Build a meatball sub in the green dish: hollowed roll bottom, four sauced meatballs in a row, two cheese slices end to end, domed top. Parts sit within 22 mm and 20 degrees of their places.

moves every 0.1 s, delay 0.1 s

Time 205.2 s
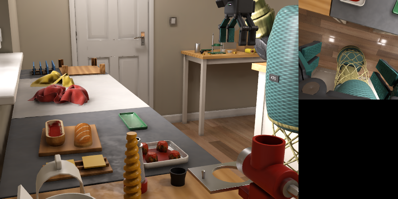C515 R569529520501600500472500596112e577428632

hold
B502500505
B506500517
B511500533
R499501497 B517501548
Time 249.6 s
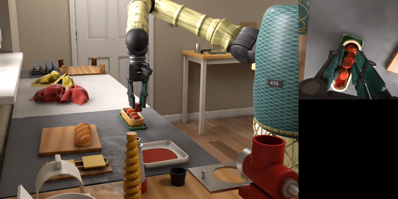C515 R488586566500600499405500470026e499497685

R483505550e519535549
R485513543e516534539
R488521533e511529526
R493521518e505517512
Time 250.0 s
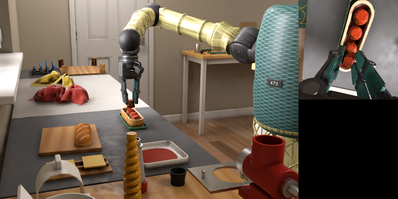C515 R481590586500600499405500470026e506512703

R498516505e500506502
R501508500e498501497
R501503499e499498498
Re499499498
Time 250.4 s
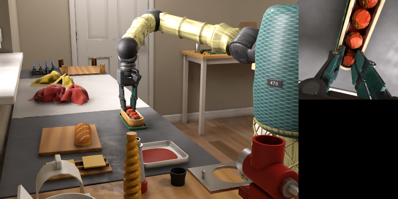C515 R480596589500600500405500470026e506513704

hold
hold
R500499500500500500540
R501499500500500500540
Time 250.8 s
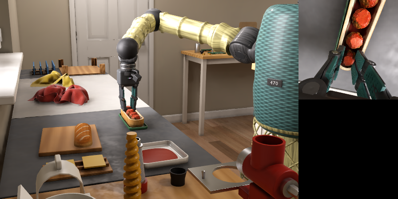C515 R480596589500600500405500470026e506513704

R501499499500500500540
R500499499500500500540
R500500500500500500524
R501500500
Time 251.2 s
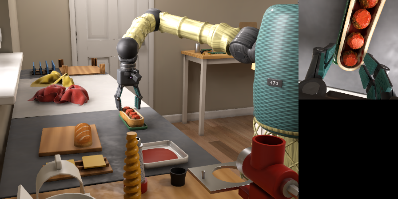C515 R480596589500600500405500470076e506513704

hold
hold
R500497497
R498485488500502500500
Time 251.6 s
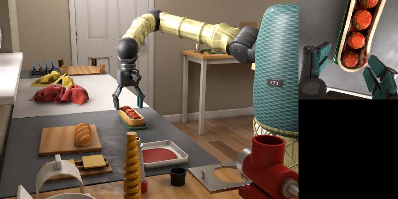C515 R480596589500600500405500470083e505513703

R497474476500504500500
R495477463501508500500e485466463
R494487455501513500500
R494495453500516501500
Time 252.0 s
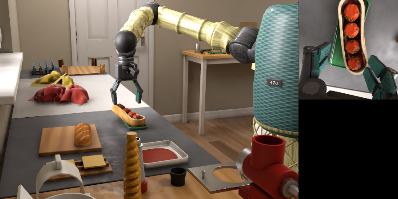C515 R478588577500600501402501479084e500499688

R494498455499518501500
R494499457499518500500
R493499457499518500500e488484454
R493500456499519501500e489488455
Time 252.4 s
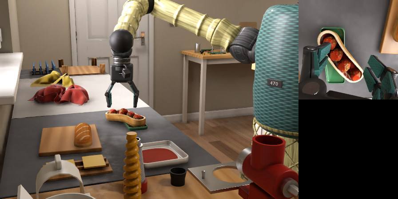C515 R476587557500600501400500506084e494489666

R494500457499519501500e491488455
R494500457499518500500e493489455
R494499457499518500500e494492455
R494499457499518500500e496492455
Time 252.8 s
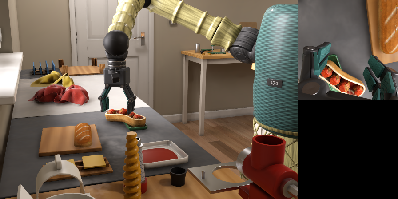C515 R473587538500600501406500533084e491484646

R494500458499518501500e498492455
R494499457500519501500e499495456
R494499457500519500500e499498456
R493499457499518500500e501498457
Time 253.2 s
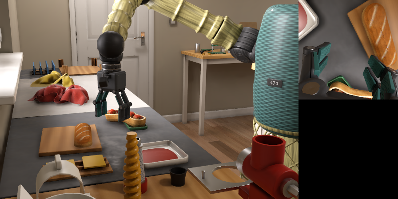C515 R471587519500600501419500559084e490482625

R493500458499518501500e502499457
R494500457499518501500e503501457
R495500457499518501500e505502457
R494499457500518501500e506504457
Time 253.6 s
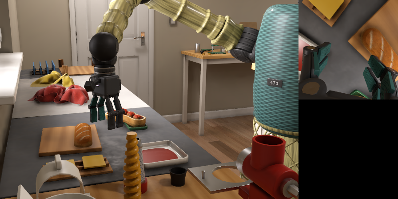C515 R468587500501600500438500579084e492482606

R494500457500518500500
R493502456499518500500
R494506457499517501500
R494514460499513501500
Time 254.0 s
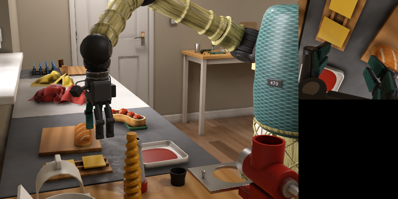C515 R465588481501600500462500593084e496485586

R495522466500509501500e503524464
R497517480e501517480
Re500505494
R500498501499500501500
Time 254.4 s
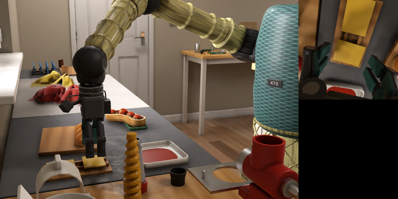C515 R464595469501600501473499596084e497492576

hold
R500499503500499500492
R500488515500497500500
R502476529500493500500
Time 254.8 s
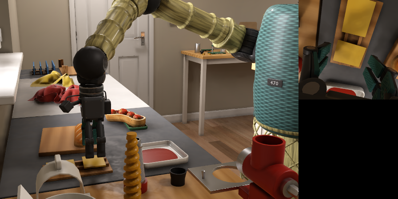C515 R464594470500600501472500596077e496490579

R503477535500488500500
R503487531500484500500
R502495527500482499500e492497532
R502497526501481499500e492501530
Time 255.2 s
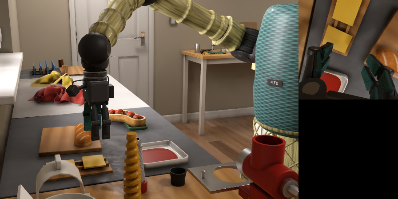C515 R465586484499600500454500589076e494484594

R502497528501481500500e493500528
R503498527501482500500
R503500526500482499500
R502500526500482499500
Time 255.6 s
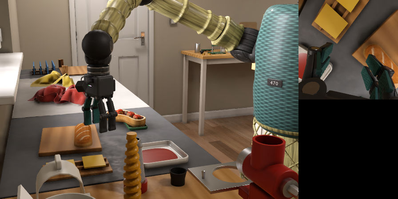C515 R466585496500600500431500572076e491483607

R502499527501482500500
R502499527501482500500e496503528
R503500526501482500500e495506529
R502501526500482500500
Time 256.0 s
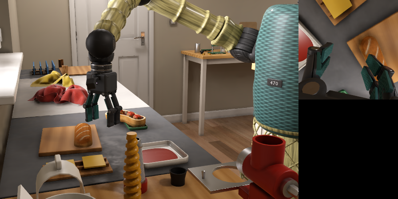C515 R466585507500600500414500550076e489484619

R502500526500482499500
R502500526501482499500
R502499526501482500500
R502500526500482500500e499506529
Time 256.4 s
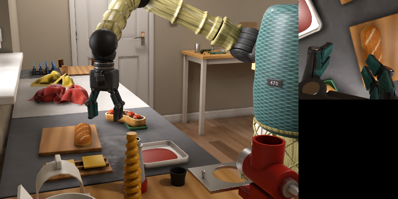C515 R467585519500600500403500524076e489485632

R503500527500482500500e499508530
R502500527501482500500e500508529
R502500526501482500500
R502500526501482500500
